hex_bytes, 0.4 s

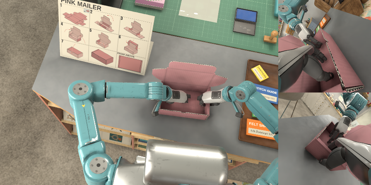R 316 1259 456, 2 100 9, -99 0 16, 4, tips 16 38 123, 21 56 124, 4 58 123. L 178 1264 473, 1 98 22, -100 2 -5, 49, tips 15 -15 125, 21 -79 126, 4 -80 125. Base. Camera 1283, 1 93 38, 100 -1 0

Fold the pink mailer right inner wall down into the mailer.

7F07FA7C070380081BFFF80A8287F87FF7D57F17FC7CD7F48008008008008008008598008008008077FE7F0800800800800800800
